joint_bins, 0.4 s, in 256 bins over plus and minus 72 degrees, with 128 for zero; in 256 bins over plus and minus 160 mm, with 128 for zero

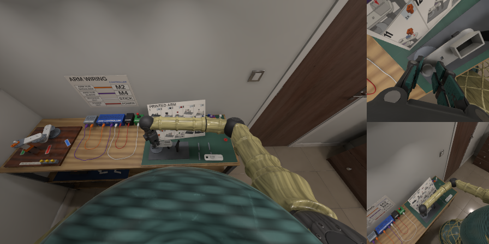R joints 61 7 90 101 61 93 141, 522 235 106, 0 0 -100, -74 -68 0, 31. Torso joints 842. Head 4 52. Camera 125 5 883, 61 4 -79, 7 -100 0

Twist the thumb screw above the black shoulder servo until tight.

138 128 118 128 136 119 49 71 127 128 128
